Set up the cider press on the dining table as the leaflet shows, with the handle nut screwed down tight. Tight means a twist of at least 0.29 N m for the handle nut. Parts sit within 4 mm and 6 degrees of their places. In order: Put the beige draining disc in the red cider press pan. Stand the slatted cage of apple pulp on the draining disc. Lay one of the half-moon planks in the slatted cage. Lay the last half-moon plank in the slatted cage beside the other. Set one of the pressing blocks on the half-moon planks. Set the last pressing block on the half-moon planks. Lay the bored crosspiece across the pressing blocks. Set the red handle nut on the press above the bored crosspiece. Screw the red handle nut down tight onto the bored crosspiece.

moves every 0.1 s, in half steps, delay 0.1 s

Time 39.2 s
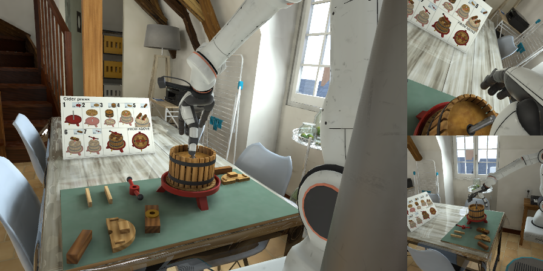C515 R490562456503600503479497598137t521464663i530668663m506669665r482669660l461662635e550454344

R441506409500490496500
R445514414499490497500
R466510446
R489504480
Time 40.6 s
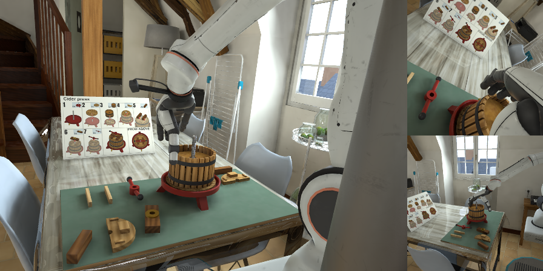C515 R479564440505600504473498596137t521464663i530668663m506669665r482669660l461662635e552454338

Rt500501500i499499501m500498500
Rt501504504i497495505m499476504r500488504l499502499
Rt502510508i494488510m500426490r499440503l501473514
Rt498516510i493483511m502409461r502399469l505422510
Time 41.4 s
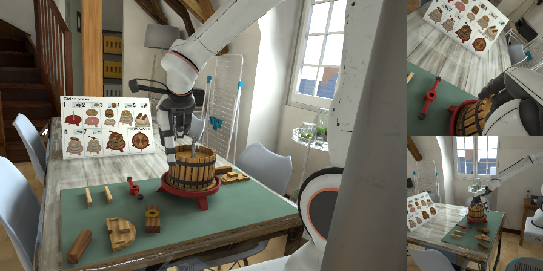C515 R479564440505600504474498596100t522485675i522648676m508563613r486557599l468555592e552454338

Rr500500495l502500493
Rt500507502i500493502
R495502488500498500500t500513502i500486502
R487508474501496498500t500517501i500483501
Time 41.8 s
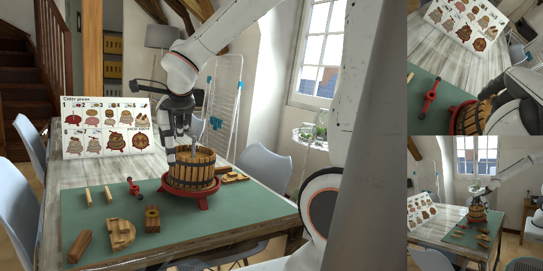C515 R479564439505600504473498596088t522492677i522640678m509562605r486557595l470555585e552454338

R478518462501496498500i499488500
R469528453501494498500t499510500i499489500
R464540443502492497500t500511500i500487500
R460548436502490497500t500513500i501488500
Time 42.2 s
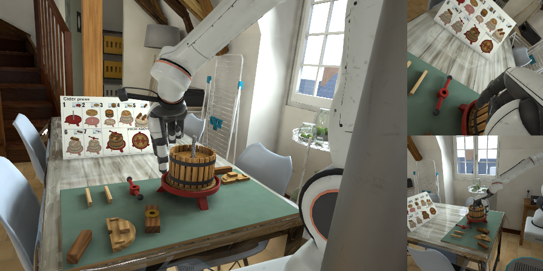C515 R472570429507600506469497595062t521508677i521621678m509562605r486557595l470555585e550454338

R458554432501490498500t500511500i500488500
R458554432499490497500t500510500i500488500
R460552433499490497500t500510500i500488500
R462550437501492498500t500509500i500495500
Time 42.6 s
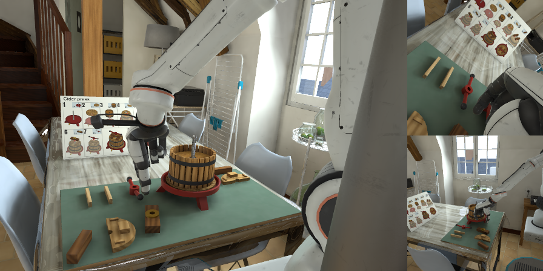C515 R463582415510599508462496592040t522523677i521605678m509562605r486557595l470555585e545454340

R466546446500492500500t500509500i500496500
R472538456500492500500t500504499i500493499m500500499r500501498l500500499
R481530469t500499500i500499500m499500500r500500499l500501500
R490526478498496499500t500501500i500499500l500500501
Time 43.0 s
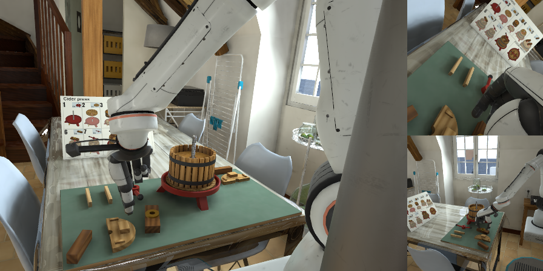C515 R457591405511599510457496590030t522529676i522600678m509562605r486557594l470556584e537456341

R497516489t501512498i501490498m500500498r500500498l500500498
Rt500503500i499500500m500500501r500501500l501500500
Rm500500501r500500501
Rr500500501
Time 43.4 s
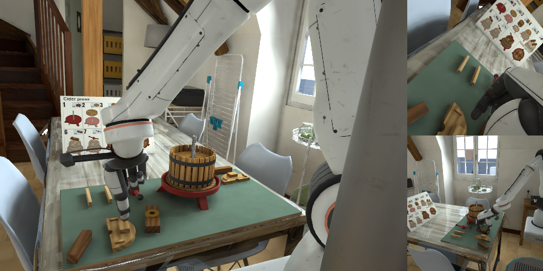C515 R457593403511599509456497590026t522534676i522599678m509562605r486557594l470556584e536456341

Ri500502500
R502510501
R503524499
R503534499
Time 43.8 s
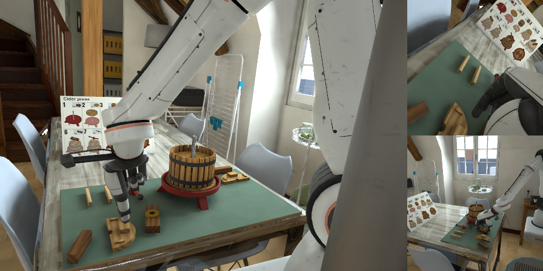C515 R457595403511599509456497590028t521532677i522601678m509562605r486557594l470556584e534457342

R503538499
R503532499
R503526499
R501514498
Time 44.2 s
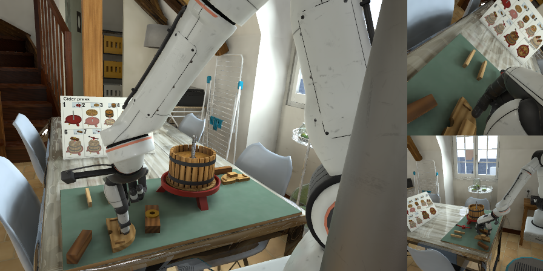C515 R457603403511599509456497590028t521532677i522601678m509562605r486557594l470556584e528459345

hold
R502498501
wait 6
Rt500505500i500497500
R502498501i500496500
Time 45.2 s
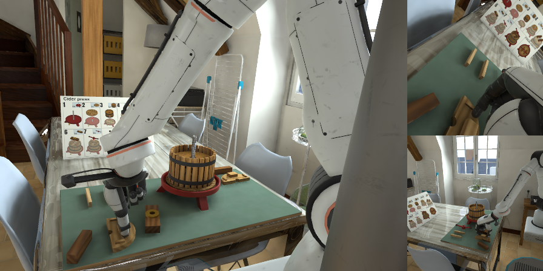C515 R457603403511599509456497590028t521532677i522601678m509562605r486557594l470556584e528459345

Rt500505500
Rt500504500i500496500
Rt500499500i500496500
Ri499496500
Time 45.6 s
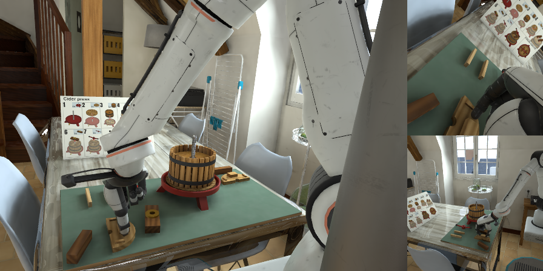C515 R456603403511599509456497590020t522538677i522597678m509562605r486557594l470556584e528459345

Ri499496500
Rt500503500i500498500
Rt500510498i501493498m500500497r500501497l500500498
Rt501516496i502487496m500500495r500500496l500500496
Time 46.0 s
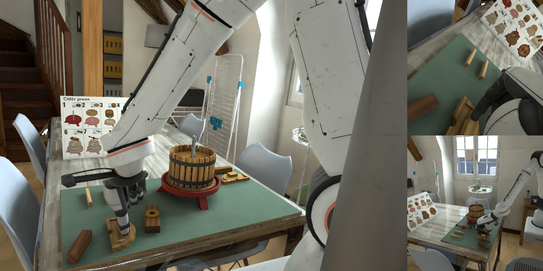C515 R456603403511599509456497590019t522537677i522594678m509562605r486557594l470556584e528459345

Rt501517496i502485496r500500496l501500496
Rt501517496i502484496m500500495r500500496l501501496
Rm500500496r500500496l501501496
Rm500500496r500501496
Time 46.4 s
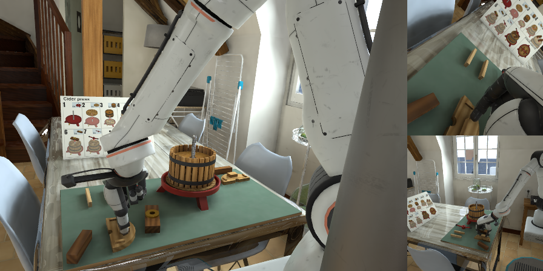C515 R456603403511599509456497590017t521540676i522593678m509562598r486557588l470556579e528459345

Rm500500496r500501496l500501497
R503492499m500500496r500501496l500501497
R502474501500506500500m500500496r499501496l500501497
R503454502502514501500t502516496m500501496l500501497
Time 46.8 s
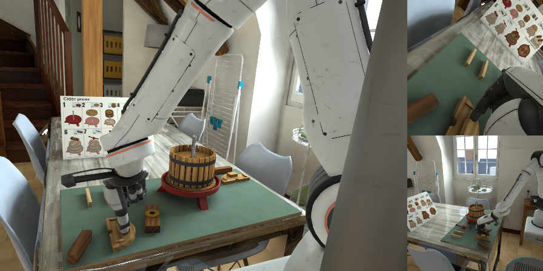C515 R457602403511599509457497590012t521542676i522590677m509562593r486558583l470558575e529459344

R502438504500524500500t501507498i500494498r499502498l500501498
R506428506500530500500t500504500i500497500m500502499l500501499
R510424510500534500500t499487504i498512504m500500507r500500506l501498505
R510444510498526499500t498492504i498508504m500499516r500498514l501496512
